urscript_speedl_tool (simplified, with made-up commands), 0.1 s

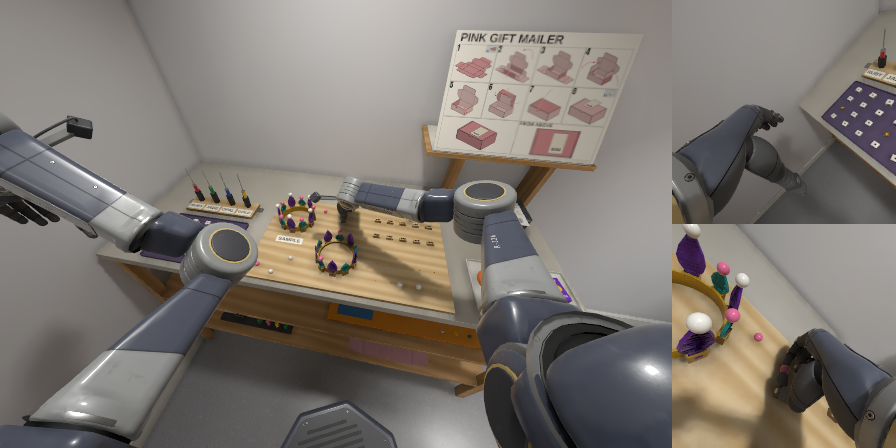R 24 575 605, 0 100 4, -2 -4 100, 4, tips 17 32 106, 18 58 108, 7 43 70, -10 40 62, -22 40 56. L -509 313 312, 0 100 -1, 89 0 -45, 96, tips 15 12 123, 21 -106 124, 4 -106 125, -13 -107 122, -28 -104 102. Base. Camera 591, 0 71 70, 100 0 0

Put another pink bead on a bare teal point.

right: speedl(in_tool([0.049, -0.087, -0.135, 0.08, 0.04, -0.75]), a=5)
right: rq_move(249)
right: set_thumb([0.000, 0.000, 0.000])
right: set_index([0.000, 0.000, 0.000])
right: set_middle([0.000, 0.000, 0.000])
right: set_ring([0.000, 0.000, 0.000])
right: set_little([0.000, 0.000, 0.000])
left: speedl(in_tool([0.000, 0.000, 0.000, 0.00, 0.00, 0.00]), a=5)
left: rq_move(0)
left: set_thumb([0.000, 0.000, 0.000])
left: set_index([0.000, 0.000, 0.000])
left: set_middle([0.000, 0.000, 0.000])
left: set_ring([0.000, 0.000, 0.000])
left: set_little([0.000, 0.000, 0.000])
set_base([0.000, 0.000, 0.00])
